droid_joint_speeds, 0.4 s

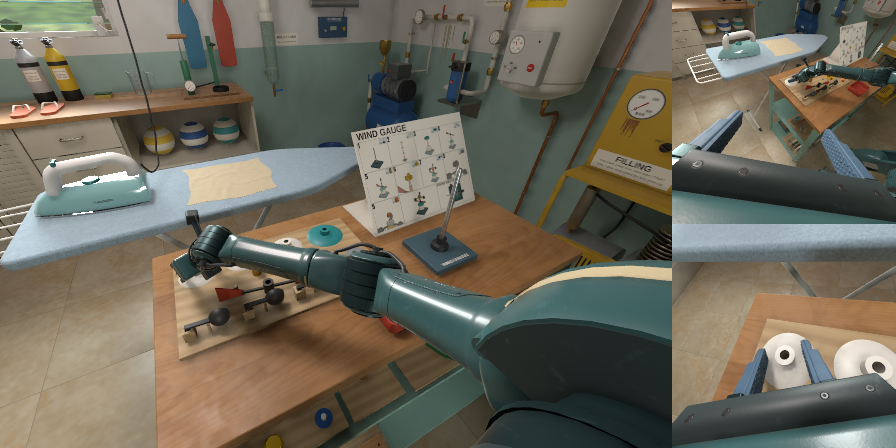R joints 58 10 -61 52 -149 45 29, 716 -67 40, 70 18 -69, 26 -96 1, 47. L joints -3 70 51 111 -64 90 -30, 370 389 391, 57 -62 -53, -77 -63 -9, 110. Torso joints 390. Base. Head -35 36. Camera 101 -50 534, 67 -46 -58, -57 -82 0

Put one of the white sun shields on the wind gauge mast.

[0.00, -0.01, 0.00, -0.03, 0.00, -0.03, -0.01, 0.58, 0.00, 0.00, 0.00, 0.00, 0.00, 0.00, 0.00, 0.00, 0.000, 0.000, 0.000, 0.000, 0.00, 0.00]
